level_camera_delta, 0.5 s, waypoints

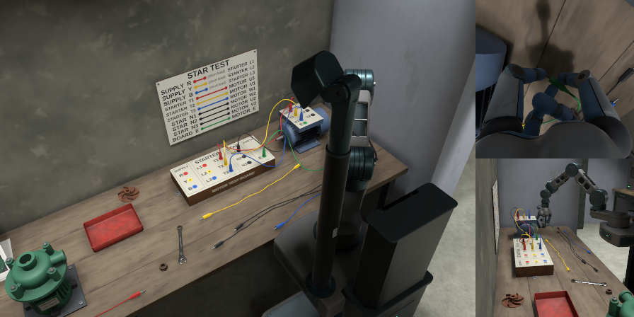R 379 1194 1399, -1 100 4, 20 4 -98, 0, tips 0 -35 158, 21 0 160, 0 -24 98, -5 0 153. Base. Camera 2006, -4 67 74, 100 7 0

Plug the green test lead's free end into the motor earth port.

R499501501500498500501t500513500i490500496m500500500r512500491 B500500501
